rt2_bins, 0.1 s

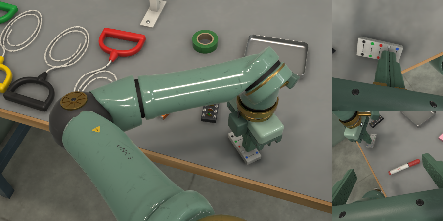R 422 -21 248, 29 68 -67, 89 -45 -8, 110. L 428 234 35, 0 0 -100, -77 -63 0, 0. Camera -36 241 782, 55 19 -81, 24 -97 -6

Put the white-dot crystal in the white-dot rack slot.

0 128 128 128 128 128 128 0 129 128 127 128 128 128 253
